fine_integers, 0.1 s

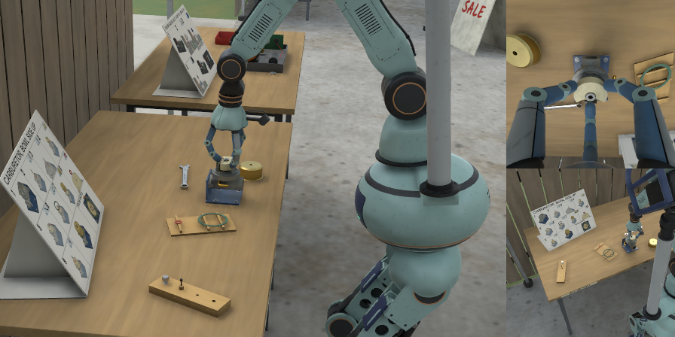R 413 3 113, 3 -2 -100, 50 87 0, 41, tips 0 -31 146, 28 14 146, -20 11 145. Base. Camera 198 1832 852, 7 -92 -38, -99 -10 4
41339,258,11300,7979,30073,-137,4078,0,-3113,14624,2775,1411,14606,-2010,1099,14452,0,0,0

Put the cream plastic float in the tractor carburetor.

41616,290,11323,7982,30041,-116,2548,0,-2332,14368,2042,1108,14407,-2009,1083,14462,-19,-3,-1
